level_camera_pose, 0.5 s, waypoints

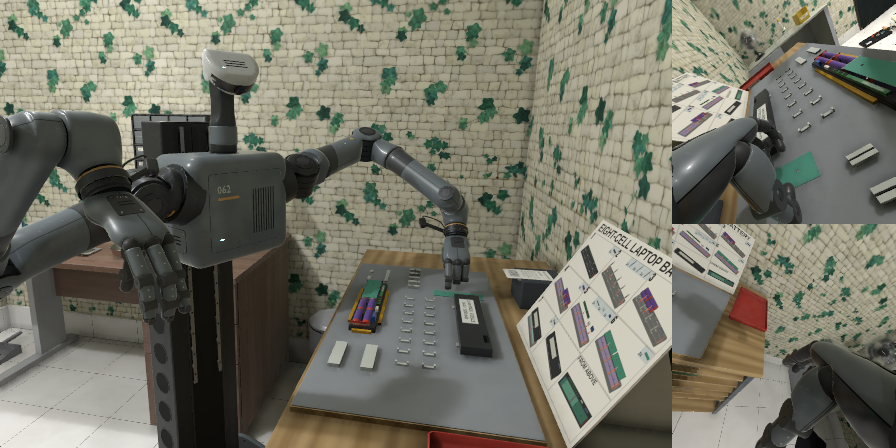R -239 224 558, 0 100 -1, 78 0 -62, 96, tips 17 -13 122, 29 106 123, 6 107 125, -18 107 121. L 310 427 1149, 0 100 -3, 10 3 99, 27, tips 17 -16 108, 27 -76 109, 6 -43 74, -13 -41 66. Base. Camera 461, 0 22 98, 100 -2 0
R440556389500600499578500438096t500500500i500500500m500500500r500500500 L578607537500600497510503599027t500500500i500500500m500500500r500500500 B500500500

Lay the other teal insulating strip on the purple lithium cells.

L577613537500600498511502599027
